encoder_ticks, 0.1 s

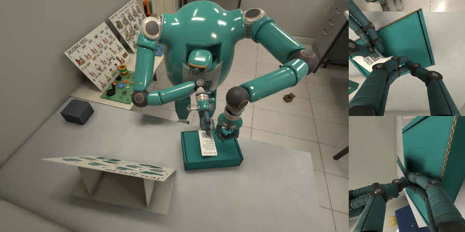R joints 50 25 -74 123 -23 -100 -99, 432 -6 898, 92 5 -40, -40 -3 -92, 0, tips 0 -6 144, 12 4 145, -12 3 146. L joints 91 39 -74 89 88 -87 -45, 481 57 925, 0 0 -100, 39 92 0, 0, tips 0 5 144, 12 -4 146, -12 -3 146. Torso joints 479. Base. Camera 894 -148 1580, -64 -1 -77, 4 100 -4
2613,2328,1201,3447,1791,911,923,0,0,-6,144,12,4,145,-12,3,146,3078,2490,1201,3059,3050,1064,1542,0,0,5,144,12,-4,146,-12,-3,146,479,0,0,2048

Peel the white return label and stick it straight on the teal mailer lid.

2611,2321,1253,3453,1898,898,895,0,0,0,142,12,-1,143,-12,-2,144,3068,2486,1196,3057,3041,1073,1541,0,0,3,144,12,-4,146,-12,-2,145,479,0,0,2048
